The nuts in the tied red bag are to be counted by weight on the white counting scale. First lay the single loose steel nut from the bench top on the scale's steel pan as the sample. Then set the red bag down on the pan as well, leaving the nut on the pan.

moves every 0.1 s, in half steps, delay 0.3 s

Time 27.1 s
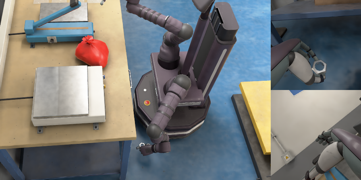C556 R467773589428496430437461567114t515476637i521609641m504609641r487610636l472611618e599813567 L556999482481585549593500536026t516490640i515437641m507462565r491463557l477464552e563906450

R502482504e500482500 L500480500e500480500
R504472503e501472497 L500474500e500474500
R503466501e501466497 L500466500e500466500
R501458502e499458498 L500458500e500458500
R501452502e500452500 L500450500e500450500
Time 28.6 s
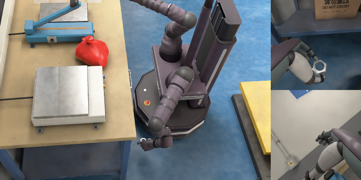C556 R467748589428496430437461567114t515476637i521609641m504609641r487610636l472611618e600788568 L556999482481585549593500536026t516490640i515437641m507462565r491463557l477464552e563880450

R501446502e500448500 L500446500e500446500
R502444504e500448500 L500444500e500446500
R502446504e500448500 L500448500e500448500
R502448504e499450498 L501448502e500448500
R502450504e501450497 L500450500e500450500
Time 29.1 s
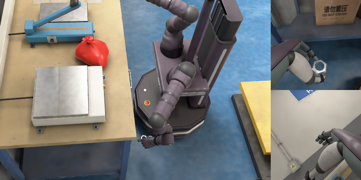C556 R467737589428496430437461567114t515476637i521609641m504609641r487610636l472611618e600777568 L556999482481585549593500536026t516490640i515437641m507462565r491463557l477464552e563869450

R502448504e500448500 L501446502e500446500
R504446503e502448499 L500446500e500446500
R504446503e502448499 L501446502e500446500
R504446503e500448500 L500444500e500446500
R502446504e500448500 L500446500e500446500
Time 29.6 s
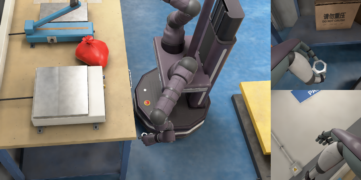C556 R467726589428496430437461567114t515476637i521609641m504609641r487610636l472611618e600765568 L556990482481585549593500536026t516490640i515437641m507462565r491463557l477464552e563858450

R502448504e499448498 L500446500e500448500
R502446504e500448500 L501446502e500446500
R502448504e500450500 L501446502e500448500
R504448503e500450500 L501448502e500448500
R504448503e500450500 L500446500e500448500
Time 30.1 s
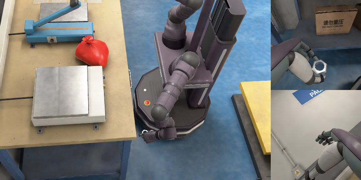C556 R467714589428496430437461567114t515476637i521609641m504609641r487610636l472611618e600754568 L556979482481585549593500536026t516490640i515437641m507462565r491463557l477464552e563846450

R504448503e501450497 L500448500e500448500
R502448504e499450498 L500448500e500448500
R502448504e500450500 L501448502e500448500
R502448504e500450500 L501446502e500448500
R502448504e500450500 L501446502e500448500
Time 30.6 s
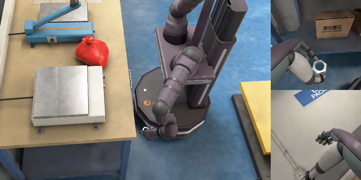C556 R467703589428496430437461567114t515476637i521609641m504609641r487610636l472611618e600743568 L556968482481585549593500536026t516490640i515437641m507462565r491463557l477464552e563835450

R502448504e499450498 L500448500e500450500
R502448504e500450500 L502448499e500450500
R504448503e502450499 L502448499e500450500
R504448503e502450499 L501448502e500448500
R504448503e502450499 L501448502e500448500
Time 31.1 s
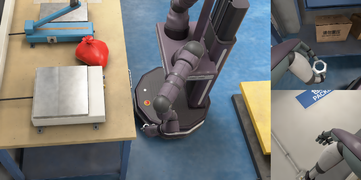C556 R467692589428496430437461567114t515476637i521609641m504609641r487610636l472611618e600732568 L556957482481585549593500536026t516490640i515437641m507462565r491463557l477464552e563824450

R502448504e500450500 L501448502e500448500
R502450504e500450500 L500448500e500450500
R502452504e498452496 L500452500e500452500
R502458504e499454494 L501458502e501458502
R502466504e498462492 L501466502e501466502
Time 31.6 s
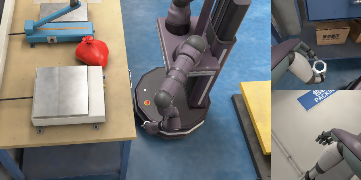C556 R467681589428496430437461567114t515476637i521609641m504609641r487610636l472611618e600721568 L556946482481585549593500536026t516490640i515437641m507462565r491463557l477464552e563813450

R504476503e500472496 L501474502e501474502
R504484503e501484497 L501482502e500482500
hold
hold
R502496504
